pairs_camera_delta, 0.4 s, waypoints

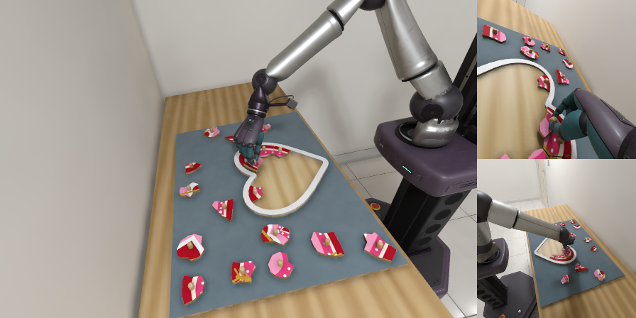R 51 1 781, 12 77 63, -56 58 -60, 0, tips 15 37 125, 16 60 125, 7 45 64, -10 42 58, -22 41 52. Base. Camera 561, -11 -76 -64

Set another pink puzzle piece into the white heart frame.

position x=+0 y=+7 z=+6 rotation rx=+0.0 ry=+0.0 rz=-0.4 grip=-1 thumb thumb_x=+1 thumb_y=+7 thumb_z=-3 index index_x=+1 index_y=-7 index_z=-2 middle middle_x=+0 middle_y=+0 middle_z=+0 ring ring_x=+0 ring_y=+0 ring_z=+0 little little_x=+0 little_y=+0 little_z=+0 | base forward=+0 left=+0 turn_left=+0.0
